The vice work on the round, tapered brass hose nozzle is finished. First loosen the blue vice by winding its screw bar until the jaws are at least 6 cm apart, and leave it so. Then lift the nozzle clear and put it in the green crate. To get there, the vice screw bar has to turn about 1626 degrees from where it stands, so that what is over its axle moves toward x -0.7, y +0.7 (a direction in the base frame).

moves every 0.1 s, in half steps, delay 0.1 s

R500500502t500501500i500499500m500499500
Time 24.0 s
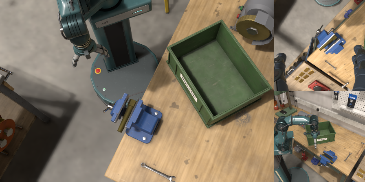C571 R438756368500600500594500534106t500437622i510562623m490562623e421704423

R500504502500502498500t500509500i500491500m500491500
R497512503503508495500t500512500i500488500m500488500
R493528504509516490500t500511499i500489499m500489499
R490544506512524484500t500508499i500490499m500490499
R488558507517534480500t500507500i500489500m500489500
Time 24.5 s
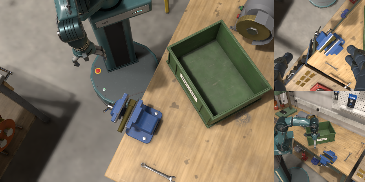C571 R437760369506600504596494526087t500449622i510550623m490550623e420704423

R484570508523540475500t500506500i500488500m500488500
R483576510523542473500t500506500i500488500m500488500
R483578510523544473500t500507500i500488500m500488500
R483578510525544473500t500507500i500488500m500488500
R483578510525544473500t500508500i500488500m500488500
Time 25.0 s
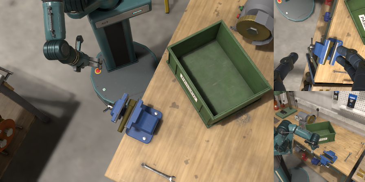C571 R433780371533593517594469486060t500458622i510533623m490533623e415707417

R485578511523544475500t500509500i500488500m500488500
R485578511523544475500t500509500i500488500m500488500
R485578513523544475500t500511500i500488500m500488500
R485578513523544473500t500512500i500488500m500488500
R485578511523544473500t500512500i500494500m500494500
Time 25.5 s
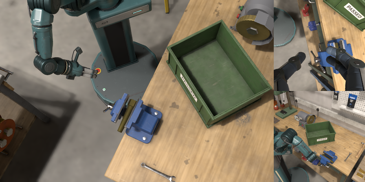C571 R429801374562577517570457443030t500472622i510516623m490516623e405716405

R485578509523542475500t500512500i500494500m500494500
R488578505523542475500t500513500
R492576498525544475500t500504498i500495498m500495498
R497574487525544475500t500514493i500487494m500487494
R501572478523544475500t500504499i500497499m500497499
